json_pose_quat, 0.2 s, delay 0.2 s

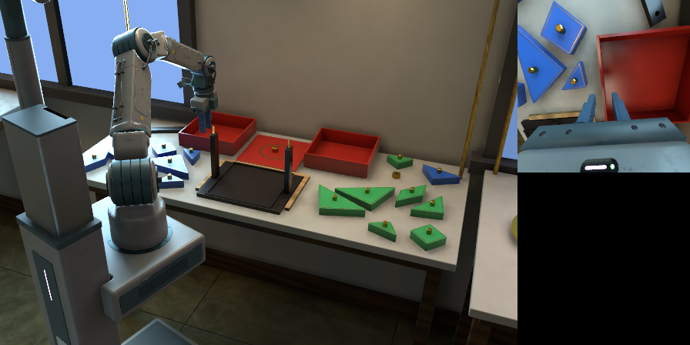R 587 277 98, 0 0 -100, 95 30 0, 30. Base. Camera -656 -989 939, 67 55 -50, 64 -77 0
{"arm": {"position": [0.587, 0.277, 0.098], "rotation": [0.001, 0.592, 0.806, 0.000], "gripper": 0.030}, "base": [0.000, 0.000, 0.000]}

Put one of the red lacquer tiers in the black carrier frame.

{"arm": {"position": [0.587, 0.280, 0.090], "rotation": [-0.001, 0.592, 0.806, 0.002]}}
